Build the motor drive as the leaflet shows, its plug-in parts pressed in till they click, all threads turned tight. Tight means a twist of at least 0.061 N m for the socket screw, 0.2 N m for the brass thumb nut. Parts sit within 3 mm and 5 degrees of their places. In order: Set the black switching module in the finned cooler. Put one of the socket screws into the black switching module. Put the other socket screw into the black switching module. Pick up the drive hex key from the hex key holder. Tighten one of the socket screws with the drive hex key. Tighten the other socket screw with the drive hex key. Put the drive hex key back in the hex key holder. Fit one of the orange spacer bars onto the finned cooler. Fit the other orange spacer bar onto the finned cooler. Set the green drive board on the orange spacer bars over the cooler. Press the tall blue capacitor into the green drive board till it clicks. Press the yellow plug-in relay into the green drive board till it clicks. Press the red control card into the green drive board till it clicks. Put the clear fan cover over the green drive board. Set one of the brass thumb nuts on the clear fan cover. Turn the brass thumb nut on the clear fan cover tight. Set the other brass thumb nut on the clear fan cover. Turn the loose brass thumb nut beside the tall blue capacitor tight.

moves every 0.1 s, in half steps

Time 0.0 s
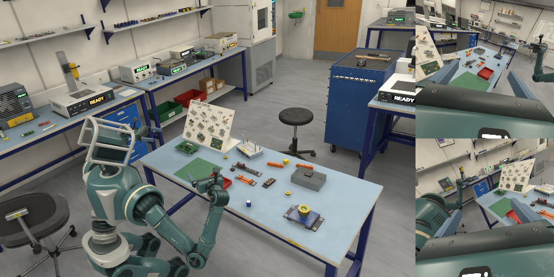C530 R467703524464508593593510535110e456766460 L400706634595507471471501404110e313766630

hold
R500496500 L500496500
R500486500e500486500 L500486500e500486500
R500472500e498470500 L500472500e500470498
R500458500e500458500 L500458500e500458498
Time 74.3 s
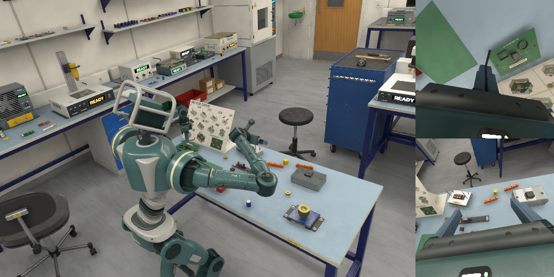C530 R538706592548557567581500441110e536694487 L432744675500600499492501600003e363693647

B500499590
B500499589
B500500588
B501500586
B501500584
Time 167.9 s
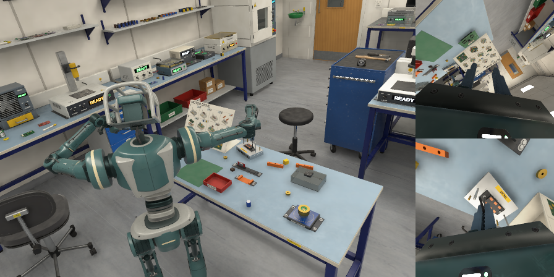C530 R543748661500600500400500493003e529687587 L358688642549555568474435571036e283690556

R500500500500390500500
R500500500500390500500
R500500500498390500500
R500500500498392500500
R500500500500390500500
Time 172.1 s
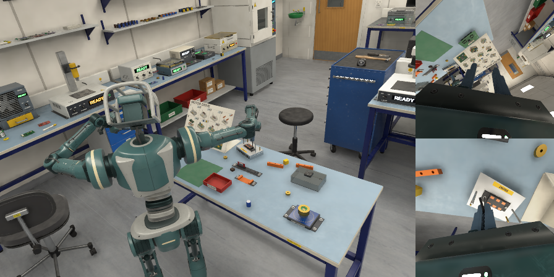C530 R543750661500600500411501545003e529688588 L358688642549555568474435571036e283690556

R500500500502610500500
R500500500502610500500
R500500502500612500500
R500500502500612500500
R500500500500612500500e502492500
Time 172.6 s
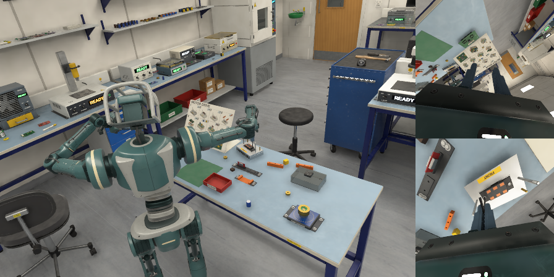C530 R543750661500600499489501599003e528688588 L358688642549555568474435571036e283690556

R500500500502612500500
R500500500502612500500
R498500500500610500500
R498500502500610500500
R500500502500600500500
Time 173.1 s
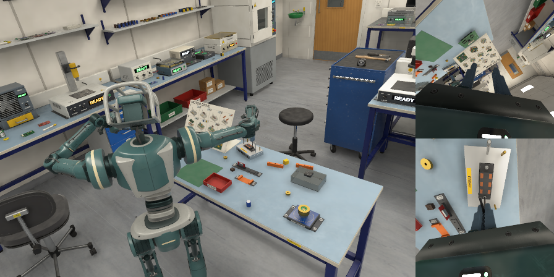C530 R543750661500600500571500570003e529687588 L358688642549555568474435571036e283690556

R500500500500588500500
R500500500500570500500
R500500500500550500500
R500498500500520500500
R500496500500496500500
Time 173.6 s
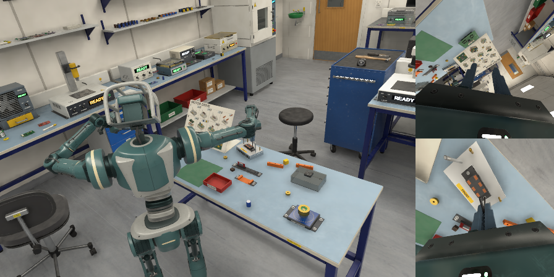C530 R543750661500600500599500514003e529687588 L358688642549555568474435571036e283690556

R500494500500490500500
R500494500500490500500
R500496500500480500500
R500498500500464500500
R500498500500442500500
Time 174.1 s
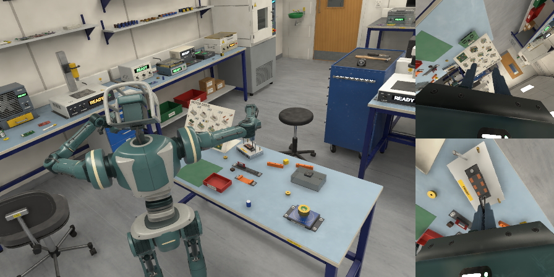C530 R543749661500600500596500528003e529687588 L358688642549555568474435571036e283690556

R500500500500424500500
R500500500500408500500
R500500500500398500500
R500500500500392500500
R500500500500390500500
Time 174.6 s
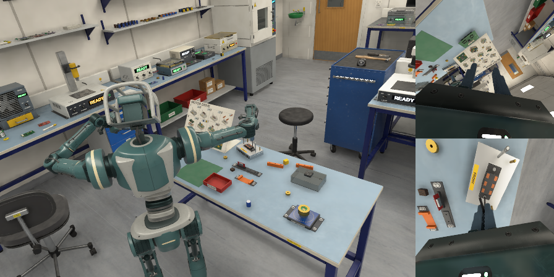C530 R543749661500600500541500591003e529687587 L358688642549555568474435571036e283690556

R500500500500390500500
R500500500500390500500
R500500500500390500500
R500500500500390500500
R500500500500390500500
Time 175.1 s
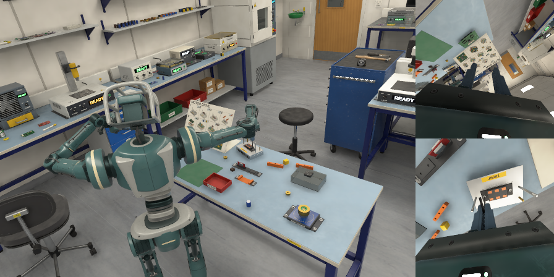C530 R543749661500600501447500585003e529687587 L358688642549555568474435571036e283690556

R500500500498390500500
R500500500498390500500
R500500502500390500500
R500500500500390500500
R500500500500390500500
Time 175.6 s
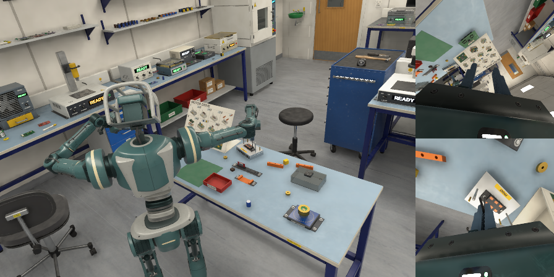C530 R543749661500600500400500503003e529687587 L358688642549555568474435571036e283690556

R500500500500390500500
R500500500500390500500
R500500500500390500500
R500500500500390500500
R500500500500390500500e502494502
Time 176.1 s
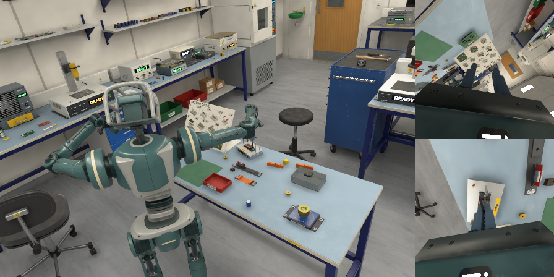C530 R543749661500600500435500424003e529687587 L358688642549555568474435571036e283690556

R500500500500390500500
R500498500500392500500
R500500500500392500500
R500500500500400500500
R500500500500414500500
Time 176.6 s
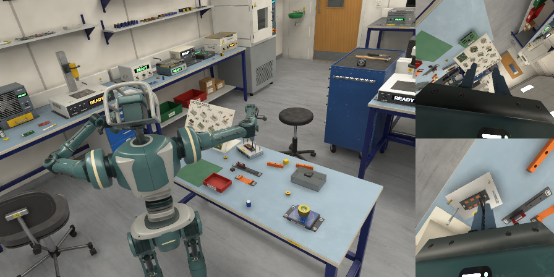C530 R543748661500600500533500406003e529687588 L358688642549555568474435571036e283690556

R500500500500432498500
R500500500500450500500
R500500500500472500500
hold
hold
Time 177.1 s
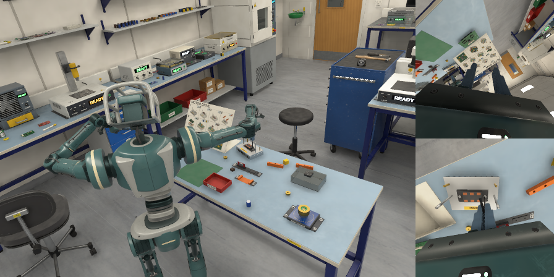C530 R543749661500600500566500425003e529687588 L358688642549555568474435571036e283690556

hold
hold
R500502498
R500504498
R500506500
R500506502
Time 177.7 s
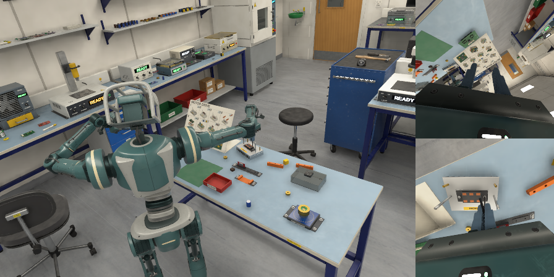C530 R543749661500600500566500425003e529687587 L358688642549555568474435571036e283690556

R500506500
R500504500
hold
hold
R500500500500518500500
R500500500500538500500
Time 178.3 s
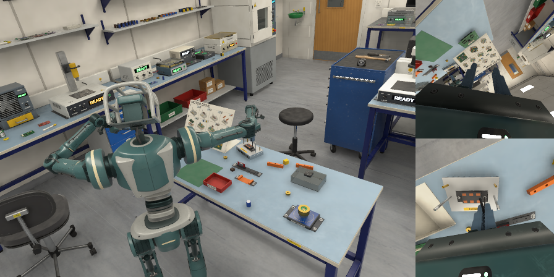C530 R543750661500600500565500424003e529687588 L358688642549555568474435571036e283690556

R500500500500560500500
R500500500500576500500
R500500500500594500500
R500500500500606500500
R500500500500612500500
